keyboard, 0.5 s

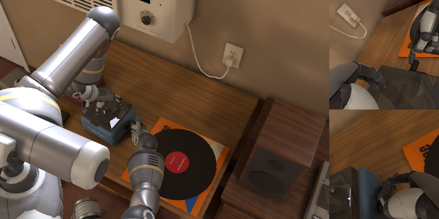R -119 1190 743, -79 42 45, 62 59 53, 0, tips 27 65 79, 24 92 102, 4 34 53, -8 31 49, -18 31 46. L -190 1155 803, 1 100 1, -89 1 -45, 70, tips 13 2 105, 20 -80 105, 5 -80 105, -8 -34 55, -18 -33 50. Camera 1277, 2 82 57, 100 -2 0

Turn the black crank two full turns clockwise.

R> a10 f39 s15 L> f1 middle -1 -1 0
